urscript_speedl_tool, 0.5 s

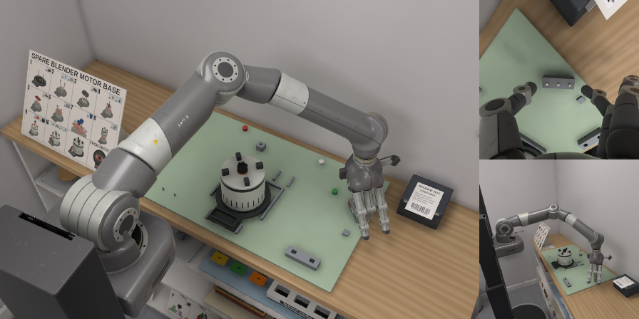R 318 1124 887, 8 100 2, 20 0 -98, 86, tips 0 -55 176, 30 119 162, 0 54 178, -30 124 157. Base. Camera 1197, -2 73 68, 100 2 0

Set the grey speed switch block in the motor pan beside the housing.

speedl(in_tool([-0.001, 0.001, 0.003, 0.00, 0.00, 0.00]), a=5)
rq_move(111)
set_thumb([0.000, 0.000, 0.000])
set_index([0.000, 0.000, 0.000])
set_middle([0.000, 0.000, 0.000])
set_ring([0.000, 0.000, 0.000])
set_base([0.000, 0.000, 0.000])
